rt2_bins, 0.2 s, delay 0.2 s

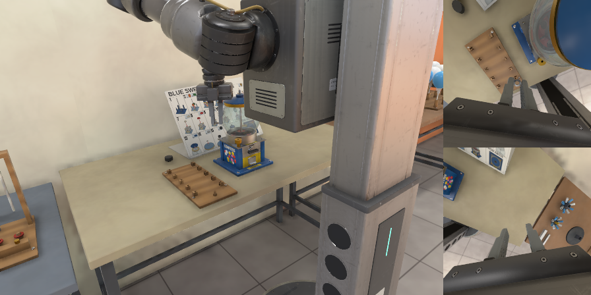R 424 -400 382, 19 -8 -98, 67 -72 19, 37. L 360 118 213, 0 0 -100, -66 -75 0, 15. Base. Camera -448 605 497, 79 -49 -37, -55 -84 -7

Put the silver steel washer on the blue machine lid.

0 128 128 128 128 128 128 169 140 123 145 128 128 121 225 128 128 128
